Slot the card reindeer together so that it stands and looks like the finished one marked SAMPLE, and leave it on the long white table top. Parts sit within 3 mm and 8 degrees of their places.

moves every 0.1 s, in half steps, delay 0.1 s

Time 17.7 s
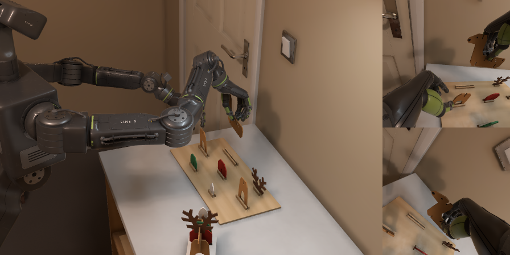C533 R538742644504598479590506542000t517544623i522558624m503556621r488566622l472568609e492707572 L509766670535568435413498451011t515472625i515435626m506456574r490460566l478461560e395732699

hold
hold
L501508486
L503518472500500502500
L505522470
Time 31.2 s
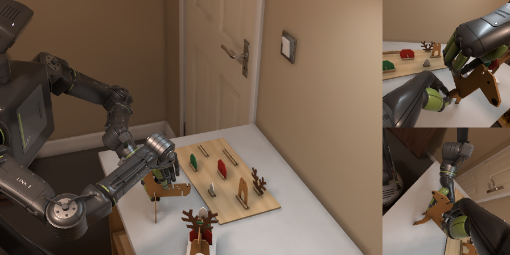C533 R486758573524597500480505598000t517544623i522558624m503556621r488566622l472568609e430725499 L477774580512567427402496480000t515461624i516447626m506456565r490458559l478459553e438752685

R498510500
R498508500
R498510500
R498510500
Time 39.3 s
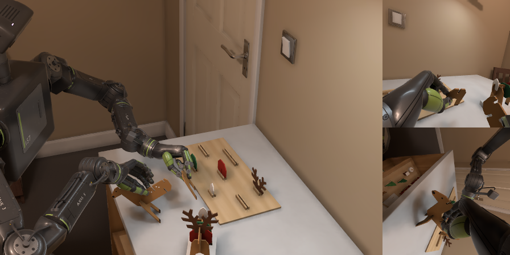C533 R470762572575566502486512598000t517544623i522558624m503556621r488566622l472568609e408736481 L496767592546553429415549481000t515462624i516448626m507455565r490458559l478460553e428754693

L478536449502506490500
L494518452
L499504466500500498500
L499498486
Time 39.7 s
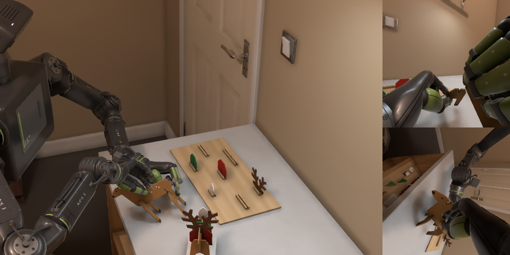C533 R470762572575566502486512598000t517544623i522558624m503556621r488566622l472568609e408736481 L492774582547551428418555485000t515462624i516448626m507455565r490458559l478460553e428761684

hold
L498498502
hold
hold
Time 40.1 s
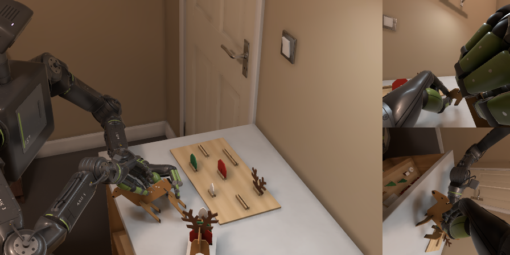C533 R470762572575566502486512598000t517544623i522558624m503556621r488566622l472568609e408736481 L492774581548551428418555485000t515462624i516448626m507455565r490458559l478460553e428761684

L498494502492500496500
L496492502484500491500
hold
L496496500
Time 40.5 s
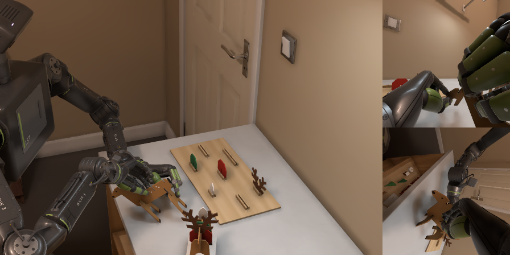C533 R470762572575566502486512598000t517544623i522558624m503556621r488566622l472568609e408736481 L492773581549544425420557481000t515462624i516448626m507455565r490458559l478460553e425763684

L498496500498500500500
hold
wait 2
L498496500
L496494500500498498500
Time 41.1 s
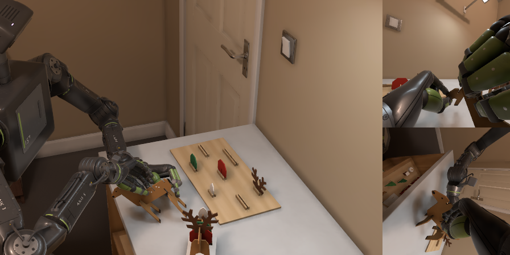C533 R470762572575566502486512598000t517544623i522558624m503556621r488566622l472568609e408736481 L492773581549543424420557481000t515462624i516448626m507455565r490458559l478460553e425763684

L494492500
L492492498500498500500
L492490500
L492490500
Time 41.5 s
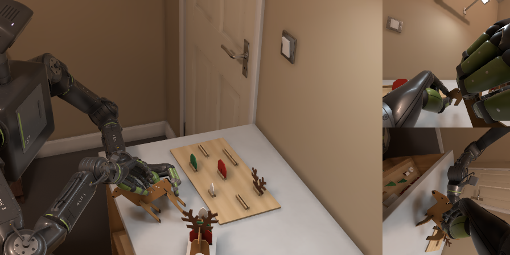C533 R470762572575566502486512598000t517544623i522558624m503556621r488566622l472568609e408736481 L491771580550543425421557480000t515462624i516448626m507455565r490458559l478460553e425764683

L492490502
L492488500
L492488500
L492488500
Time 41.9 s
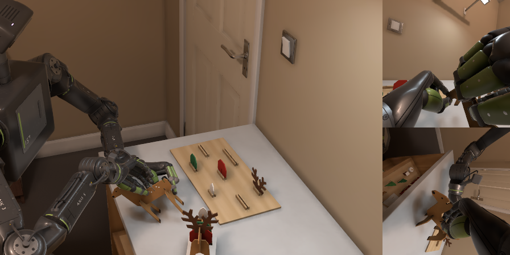C533 R470762572575566502486512598000t517544623i522558624m503556621r488566622l472568609e408736481 L490770580550543425421557480000t515462624i516448626m507455565r490458559l478460553e425763684

L490488502e506494504
L490488502
L492488500
L492490500
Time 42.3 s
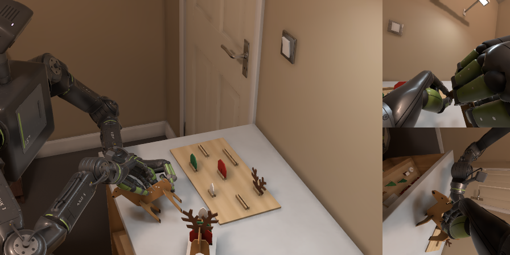C533 R470762572575566502486512598000t517544623i522558624m503556621r488566622l472568609e408736481 L488767580550543425421557479000t515462624i516448626m507455565r490458559l478460553e425762685

L492488500
L492488500
L492488500
L492490500
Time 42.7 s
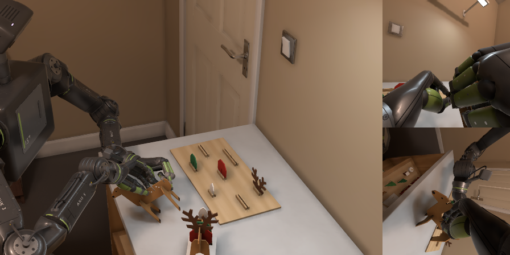C533 R470762572575566502486512598000t517544623i522558624m503556621r488566622l472568609e408736481 L487765580550543425421557480000t515462624i516448626m507455565r490458559l478460553e425762685

hold
hold
hold
hold
hold
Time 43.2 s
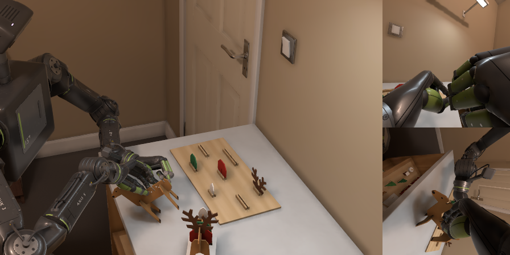C533 R470762572575566502486512598000t517544623i522558624m503556621r488566622l472568609e408736481 L486765580551543425421557480000t515462624i516448626m507455565r490458559l478460553e425762685

R510496500499500512500 L510502502499500512500
R524494501499500524500 L522504501499500522500
R534492501499500530500 L530506501499500528500
R534494501499500532500 L530510503499500532500e532472501
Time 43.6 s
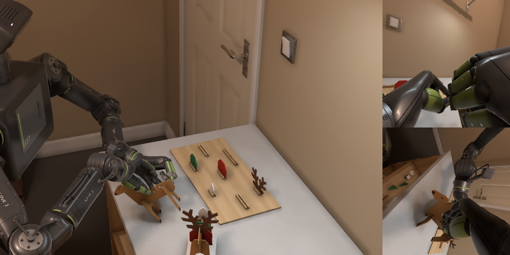C533 R475761572563578502484510598000t517544623i522558624m503555621r488566622l472568609e414732483 L491766580543550425412543479000t515462624i516448626m507455565r490458559l478460553e429760684

R534500501499500532500 L528512503499500532500
R536504502499500534500 L528514501499500532500
R534508499499500534500 L526516501499502532500
R534506501499500532500 L524516503501502532500
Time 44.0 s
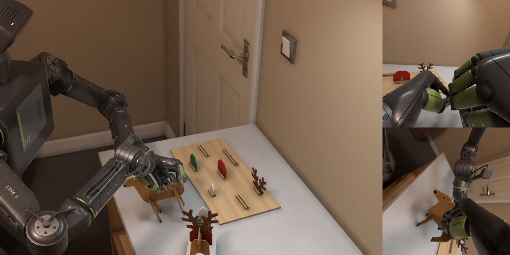C533 R482762573545589502482507598000t517544622i522558624m503555621r488566622l472568609e423728490 L496770581531557424405523479000t515462624i516448626m507455565r490458559l478460553e435755684

R530508501499500530500 L522516503501500532500
R526508501499500530500 L518518501499500530500
R520508501499500524500 L514514501499500522500
R512506501499498516500 L508508500499500514500
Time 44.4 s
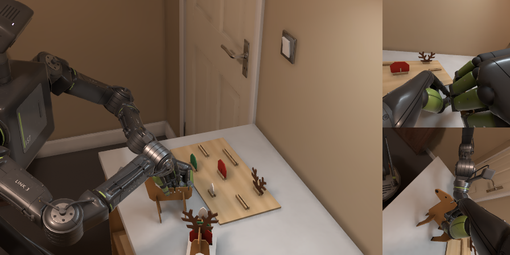C533 R487763573525597501481504598000t516544622i522558624m503555621r488566622l472568609e430726499 L500774581518561423402503479000t515462624i517448626m507455565r490458559l478460553e439750684

R504506500 L502502500500500508500
R498504500498500502500 Le508492500
hold
hold
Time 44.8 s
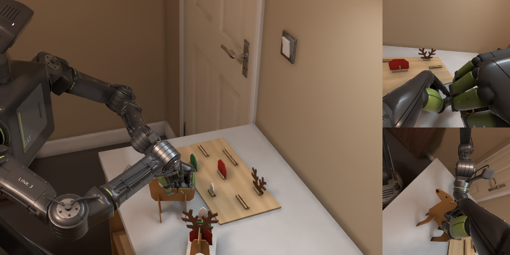C533 R488763573522598501481504598000t516544622i522558624m503555621r488566622l472568609e431726500 L500775581516562423402499479000t515462624i516448626m507455565r490458559l478460553e441749684

Lt502494499l500499499
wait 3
Rt501511495i500495498m500496498 Lt502496499i501504499
Rt500504498i500498499m500499499 Lt500499500i500502500
Rt500499500i500501500m500501500r500501500l500501500 Lt500501500i500499500
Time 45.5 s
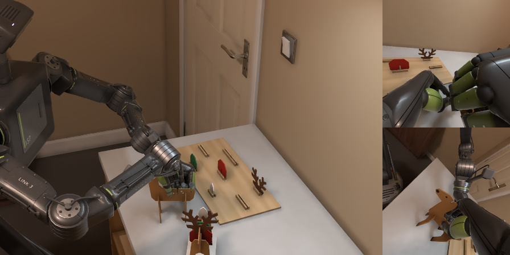C533 R488763573522598501481504598000t516544622i522558624m503556621r488566622l472568609e431726500 L500775581516562423402499479000t516462625i517447626m507455565r490458558l478459553e441749684

Rt500497500i500503500m500503500r500504500l500504500 Lt500503500i500497500
Rt500495500i500505500m500505500r500506500l500506500 Lt500505500i499494500
Rt499488501i500507501m500508503r500502500l500502500 Lt500511499i498481500m500501504r500501503l501502502
Ri499504501m501506503r500497500l500496500 Li497480499m500500506r500502503l500501504
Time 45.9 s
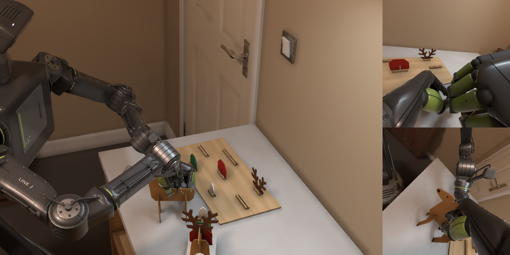C533 R488764573522598501481504598014t516535623i522565625m503563623r488570622l472572609e431726500 L500775581516562423402499479008t515471624i515438627m507456568r490459560l479460554e441749684

Rt499492501i499501501m501503503 Lt500504500i499490498m500500506r500502504
Rt500496501r500497500 Li500500499m500500505r500501503l500500503
Rm500501501
Lr500500502l501500502
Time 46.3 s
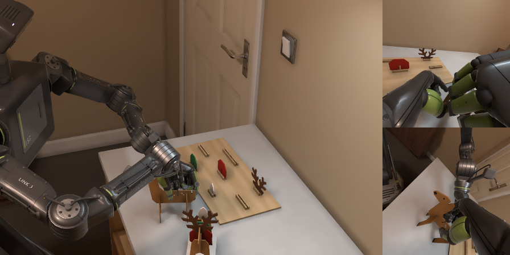C533 R488764573522598501481504598021t515529624i521565625m504565625r488566622l472568609e431726500 L500775581516562423402499479012t515472625i515434625m507456574r490461564l478460557e441749684

Rt500499500 Lr500500502
hold
Lr500499501l500501501
Lr500499501
R498494500 L498494504
R498468500 L493476528
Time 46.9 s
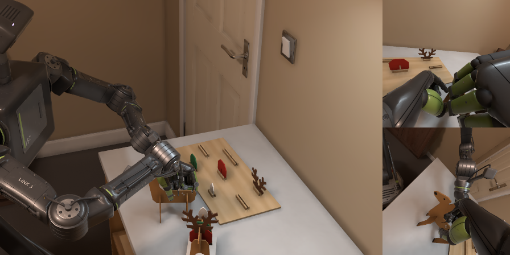C533 R488764573522598501481504598022t515528624i521565625m504565625r488566622l472568609e431726500 L500775581516562423402499479012t515472625i515434625m507456574r490460566l478461559e441749684

R498438496502502500500 L490456556502498500500
R495426474510512498500e487470467 L490454582510494502500
R492434450516522497500 L498464596520488505500
R489454429520526497500 L504474598528484507500e492442550
